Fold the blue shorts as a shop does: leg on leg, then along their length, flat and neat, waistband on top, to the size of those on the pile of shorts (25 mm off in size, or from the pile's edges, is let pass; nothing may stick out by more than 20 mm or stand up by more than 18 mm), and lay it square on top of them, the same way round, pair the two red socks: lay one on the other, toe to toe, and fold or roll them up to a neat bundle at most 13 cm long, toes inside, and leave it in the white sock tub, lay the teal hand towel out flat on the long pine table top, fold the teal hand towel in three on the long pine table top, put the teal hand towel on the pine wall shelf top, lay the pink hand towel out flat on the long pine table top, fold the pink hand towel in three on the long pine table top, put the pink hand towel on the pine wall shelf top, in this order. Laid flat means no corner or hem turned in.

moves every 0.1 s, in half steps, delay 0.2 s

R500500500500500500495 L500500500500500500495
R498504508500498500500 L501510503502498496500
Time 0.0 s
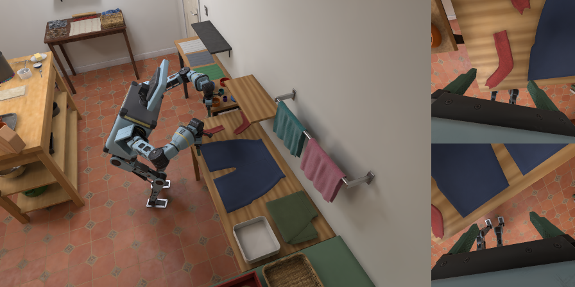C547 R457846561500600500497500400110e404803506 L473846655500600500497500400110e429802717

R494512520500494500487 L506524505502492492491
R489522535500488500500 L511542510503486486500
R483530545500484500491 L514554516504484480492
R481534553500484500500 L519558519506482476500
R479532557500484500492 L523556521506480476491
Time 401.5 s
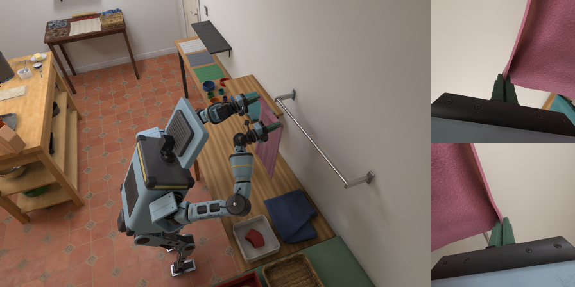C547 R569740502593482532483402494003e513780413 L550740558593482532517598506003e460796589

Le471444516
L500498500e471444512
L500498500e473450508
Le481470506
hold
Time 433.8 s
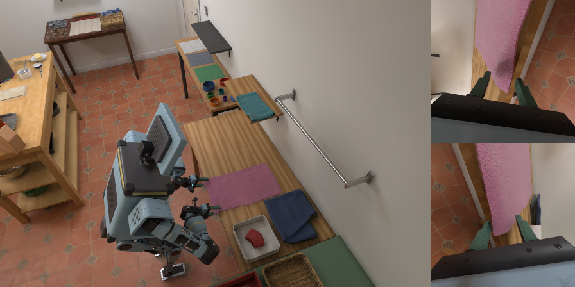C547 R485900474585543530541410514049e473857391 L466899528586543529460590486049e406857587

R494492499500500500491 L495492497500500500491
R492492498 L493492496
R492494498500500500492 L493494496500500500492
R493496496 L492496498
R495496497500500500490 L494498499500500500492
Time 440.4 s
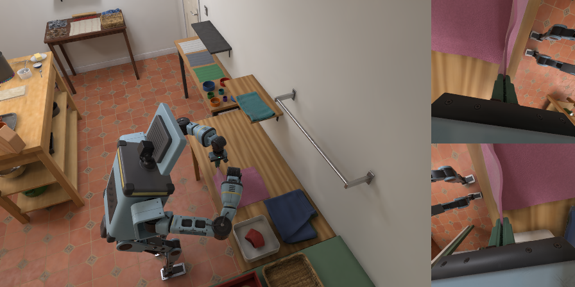C547 R507865477488599496594513532003e492818406 L488864533488599496406488467002e433816582

R526536507496500507500 L526534507498500508500
R526536507496500507500 L526536507498500508500
R527534505497500505500 L525536509497500505500
R524536506499500506500 L523536508497500505500
R521538507499500506500 L523536508499500506500
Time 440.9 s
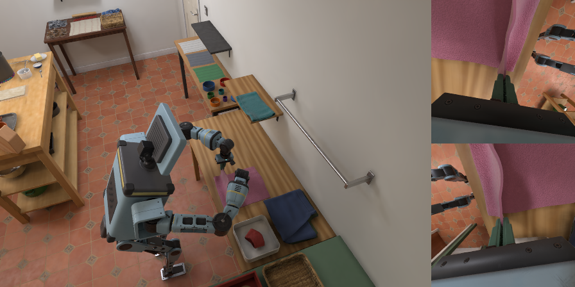C547 R514874479481598493593520532003e491822413 L495874535482598493407480468002e437821576

R521538507497500505500 L522538505499500506500
R522538505497500505500 L521538507497500505500
R520540506497500505500 L519538508497500505500
R520540506498500504500 L519538508
R517538507498500504500 L518538505501500503500
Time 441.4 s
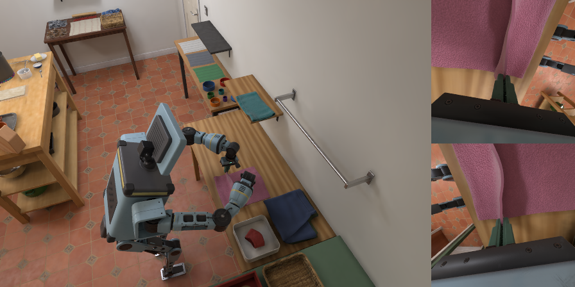C547 R519884480476597492591526531003e490826421 L501883537477597492408475468002e442825567

R513532505 L514534503499500502500
R510526503 L510526503499500502500
R506514501 L504512505
L502502501
hold
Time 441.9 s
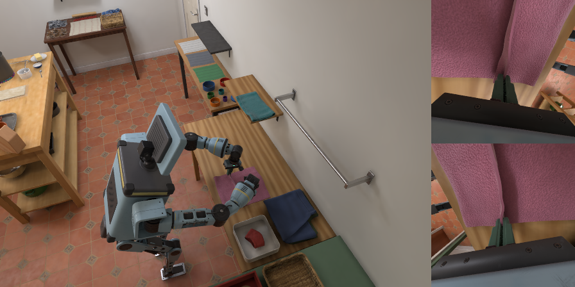C547 R523893482474596491591528531003e488829428 L505891538474596491409473468002e444827559

L500500500
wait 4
R496488500 L496490500
R492476498500500500500e508486480 L490478497500500500500e492488523
R488464496501500498500 L484468496501500498500e489482537
R484460496502500496500 L479462493502500496500
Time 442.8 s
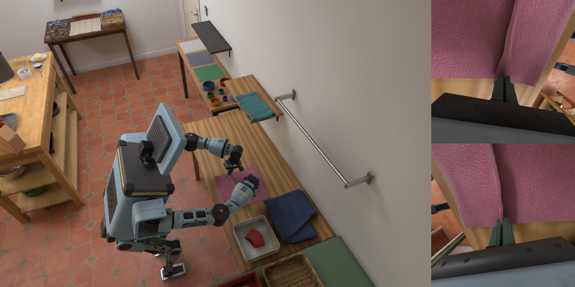C547 R522890482475596491591527531003e489827426 L504889538475596491409473468002e443826562

R480456496503500495500 L477460492502500496500
R477460492503500495500 L475460491500500496500
R474462489503500495500 L472462490501500494500
R470462489503500495500 L470462489502500492500
R467462489503500495500 L470464489503500495500
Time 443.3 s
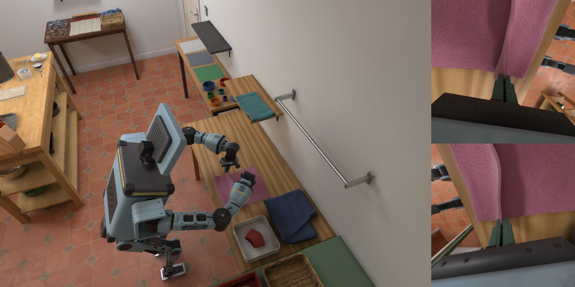C547 R517879480480598493592521532003e491824415 L497879536480598493408479468002e439822573

R465466489503500495500 L468468488503500495500
R466474487501500494500 L466474487501500494500
R465478486502500492500e500488466 L464478488502500492500
R462482487504500493500e500488466 L464482488504502493500
R460484486504500493500 L462484487504502493500
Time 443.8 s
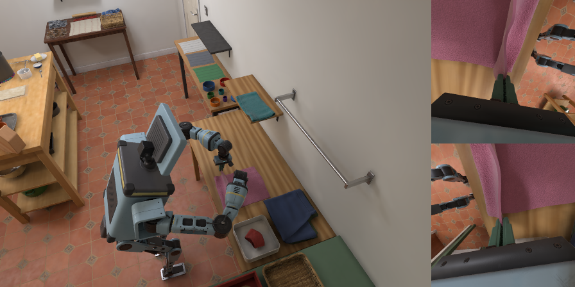C547 R508872477486599495594515532003e491821405 L489871533486599495407485468002e433820582

R458488485502500492500 L458488485502500492500
R459488488503500490500 L458488485503500490500e482492522
R465494489504500493500 L465494486504500493500e487490516
R473496491503500495500 L474496489503500495500
R485498494 L487498495
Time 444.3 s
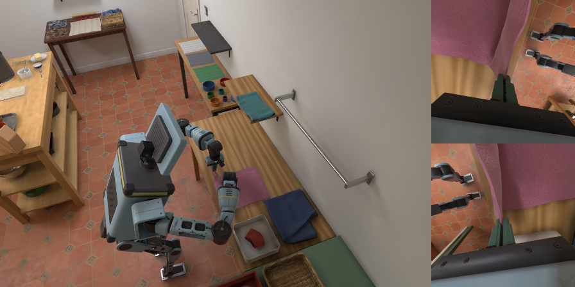C547 R497868473495600498594505533003e491820397 L477867529495600499405495468002e429818587

R496500498 L498500499
R506506501499500502500 L507506504499500502500
R513512505498500504500 L513512505498500504500
R519518508498500504500 L520516506498500504500
R523520508498500504500 L525520509497500505500
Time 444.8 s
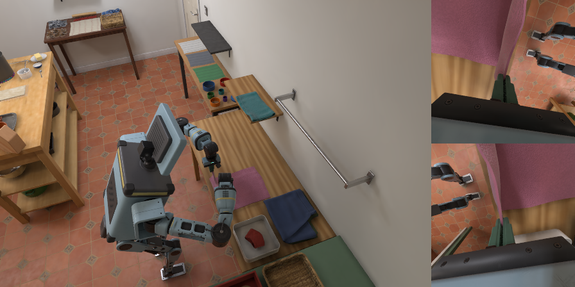C547 R496868473495600498594505532003e490821397 L476868529495600499406495468002e429819588

R523522508499500506500 L526522511497500505500
R525522509499500506500 L524522510497500505500
R525524509497500505500 L525522509499500506500
R525524509497500505500 L525522509499500506500
R525524509497500505500 L525524509497500505500
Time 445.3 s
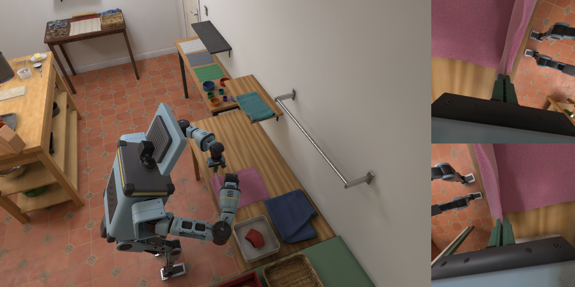C547 R502874475489599497594511532003e491823402 L483873531489599496406489468002e431822584

R524524510499500506500 L525524509497500505500
R522524509499500506500 L525524509499500506500
R523524508497500505500 L523524508499500506500
R526526507497500505500 L522526509497500505500
R525526509497500505500 L522526509497500505500
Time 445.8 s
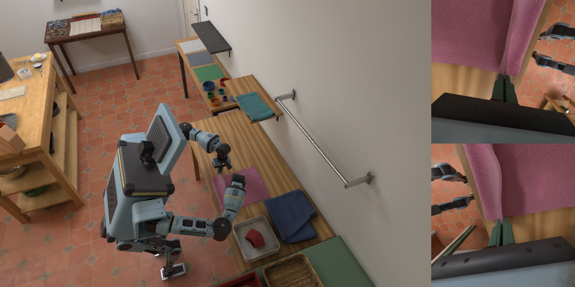C547 R509881477482598494593519532003e491826408 L490881533482598494407481468002e435824578

R524524510497500505500 L525524509497500505500
R525524509497500505500 L525522509499500506500
R525522509499500506500 L525522509499500506500
R527520509 L527520509498500504500
R528520510498500504500 L528518510498500504500
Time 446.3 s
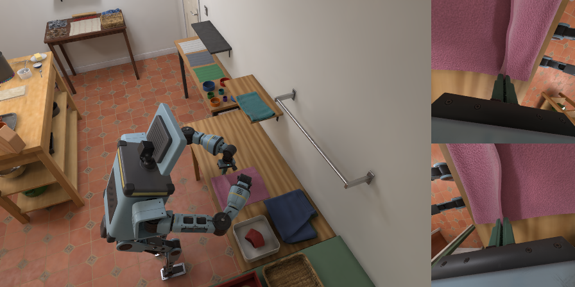C547 R516888480477597492592525531003e490828417 L497887536477597492408475469002e439827570

R527518509 L528516510
R523514508499500502500 L523514508499500502500
R520510506499500502500 L517510507499500502500
L510504503
hold
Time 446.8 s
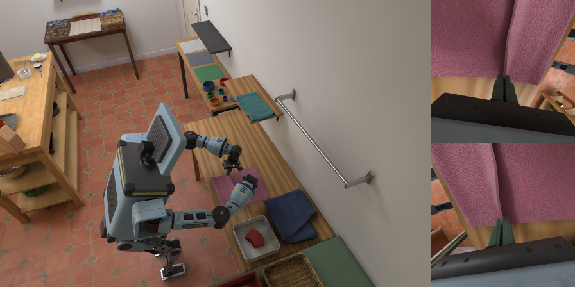C547 R522892482474596492591527531003e489829427 L503891538474596491409473469002e444827561

R500500500 L500500500
hold
R500500500499500502500
R500500500499500502513 L500500500499500502513
L500498500501498503500
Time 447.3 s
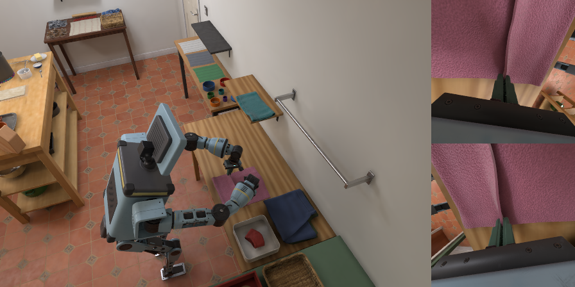C547 R523892482474596491591528531003e489829428 L504892538474596491409473469002e444827560

R502500501500498500529 L502498501501498503528
R502498501 L502498501500500500500
R502496501500500500520 L502498501501500498520
R502494501501500498500 L502494501
R502492501502500496510 L502492501501500498510
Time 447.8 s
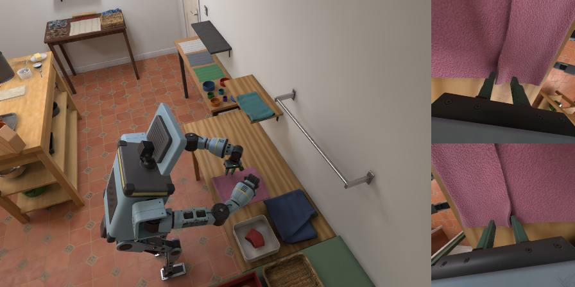C547 R523892482474596491591528532048e489828428 L505891538474596491409472468048e444827559

R502490501502500496500 L502490501502500496500
R502484501501500494500 L504486502501500494500
R504478502502500492500 L504480502503500490500
R506474501503500490492e506482476 L504474500504500488492
R508470502504500488500e509480475 L506470501504500488500e493478526
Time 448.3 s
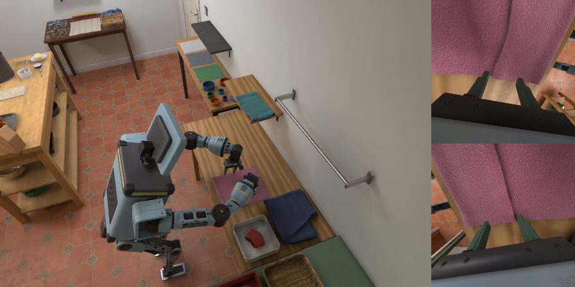C547 R524887483480598493592522532058e490827425 L506887539480598493408479468058e443825563

R508468502507500488485e509482478 L508468502504500488484
R509470505506500489500 L509472505504500488500
R510474503504502488496 L511474506504500488496
R507482504503500490500 L510482503505500491500
R507488504503500495500 L508488502503500495500
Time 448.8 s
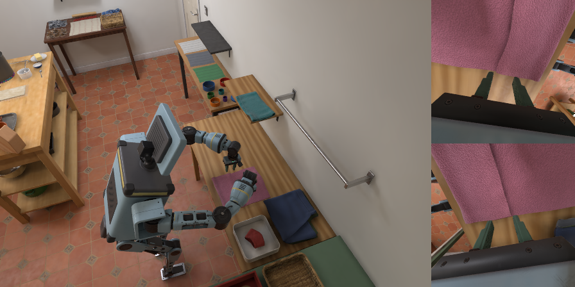C547 R526880483491600496594510533038e491822420 L508879539491600497406490467038e441820569

hold
R502498501501500498500
hold
hold
B501500500
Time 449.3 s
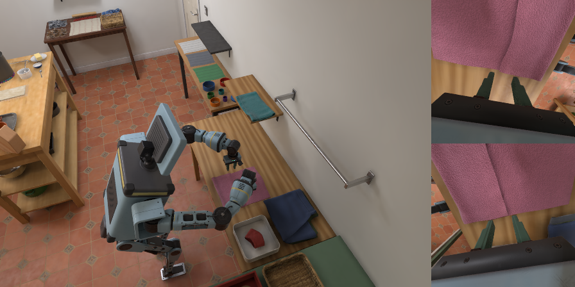C547 R527879484493600498594507533038e491822418 L509878540492600498406492467038e441820570

B509500500
B523500500
L505504503500500500500 B539500500
B550499500
B554499500
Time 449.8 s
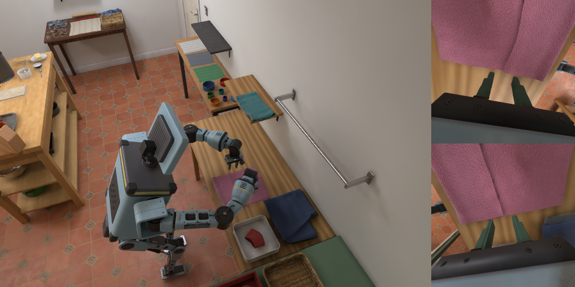C547 R535878486493600498594507533038e500822421 L516878542493600498406493467038e450820573

L501500498 B552500500
B544500500
B531500500
R496498498 B515500500
hold
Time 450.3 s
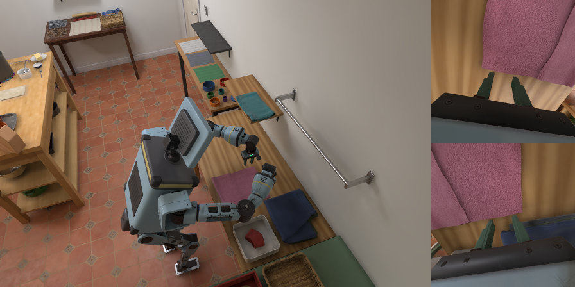C547 R561879495492600498594508533038e524822430 L543879551492600498406492467038e474820581

hold
hold
hold
hold
hold
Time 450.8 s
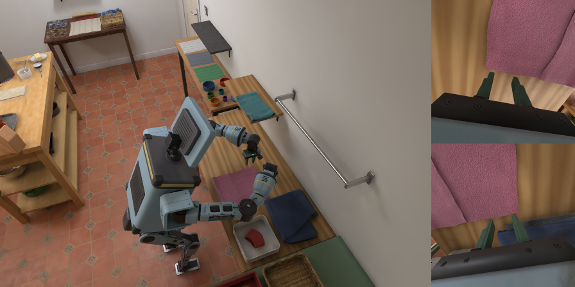C547 R560879495493600498594507533038e524822430 L542878551492600498406492467038e474820581

hold
R505506503 L505506503
R511514506 L512514504
R514522507 L515522506
R519526508 L519524508
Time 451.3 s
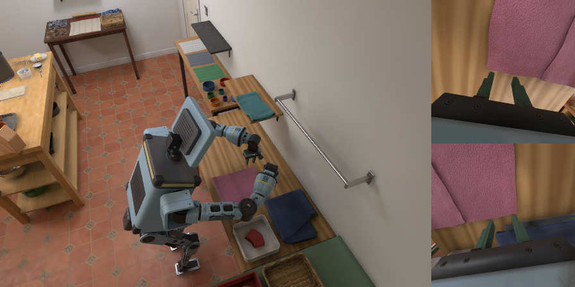C547 R561880495493600498594508533038e524822431 L543880551492600498406492467038e475820580

R517528507 L517526507501500498500
R514528507 L515528506
R512530507 L513530505
R512530504 L512530504
R508532502 L508530502
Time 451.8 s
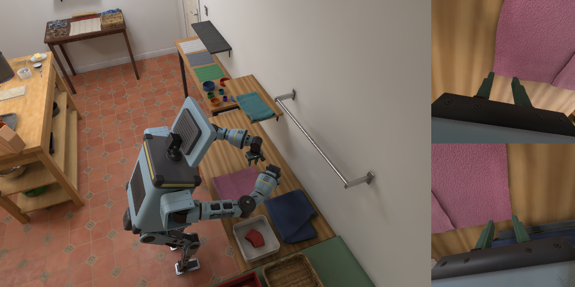C547 R566889497493600498594508533038e523825437 L548888553493600498406493467038e477823574

R506532501 L505530503
R504528502 L504526502
R503520504 L504520502
R502510501
hold
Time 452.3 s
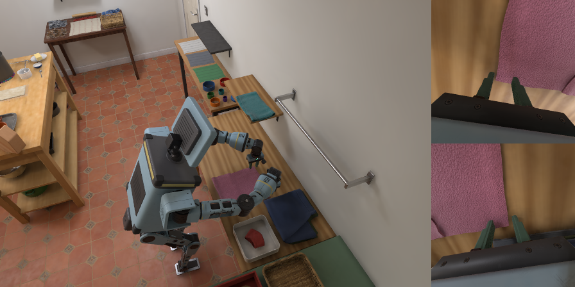C547 R567896498493600498594508533038e521828441 L549895553493600498406493467038e478827569

L500500500
hold
hold
hold
R498500499 L498500499
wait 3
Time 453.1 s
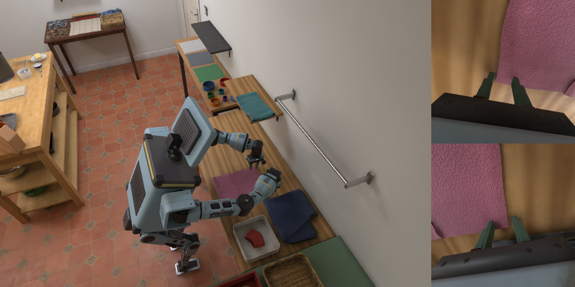C547 R567896498493600498594507533038e521829441 L549895553493600498406493467038e478827569

R500502500
R500504500 L500504500
R500506500 L500506500
R500506500 L498506499
R500506500 L500506500
R500504500 L500506500
